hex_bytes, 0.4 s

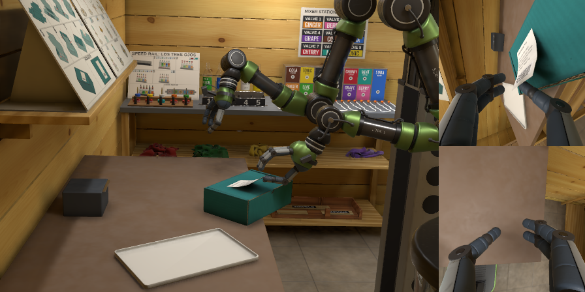R -20 448 1900, -40 90 17, -21 -27 94, 36, tips 0 -27 146, 12 26 147, -12 26 146. L 146 488 1513, -91 41 -11, 40 91 5, 23, tips 0 21 145, 12 -19 147, -12 -19 147. Base. Camera 1422, 1 27 96, 100 -3 0

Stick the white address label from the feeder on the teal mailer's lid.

77F3F073C800800800B628008008008008008008008008008217D58097FB9B58C2CF380080E80E800800800800800800800800800
